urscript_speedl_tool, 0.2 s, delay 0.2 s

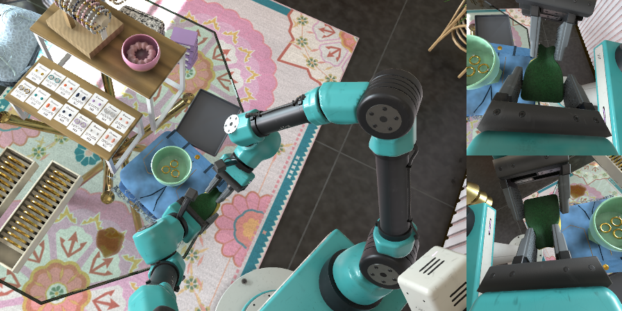R 71 1236 373, -56 57 -60, -72 1 69, 29. L 32 1241 331, 58 57 58, 70 0 -71, 71. Camera 1482, 9 93 36, 100 -9 0

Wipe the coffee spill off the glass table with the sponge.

speedl(in_tool([0.000, 0.000, 0.000, 0.00, 0.00, 0.00]), a=5) # right
rq_move(185) # right
speedl(in_tool([0.000, 0.000, 0.000, 0.00, 0.00, 0.00]), a=5) # left
rq_move(136) # left
